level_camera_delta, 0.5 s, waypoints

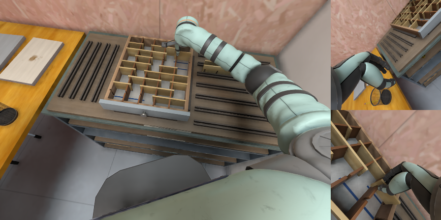R 76 495 558, 3 100 2, -1 -2 100, 5, tips 13 30 105, 17 49 105, 4 47 106. L -469 359 158, 1 100 0, -17 0 -99, 25, tips 13 -20 104, 18 -58 105, 3 -58 105. Base. Camera 587, 3 89 45, 100 -4 0

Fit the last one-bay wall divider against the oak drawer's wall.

R501478495497507502512t499495500i500505500m500507500 L500500500500502500501t500500500i500500500m500500500 B500500500
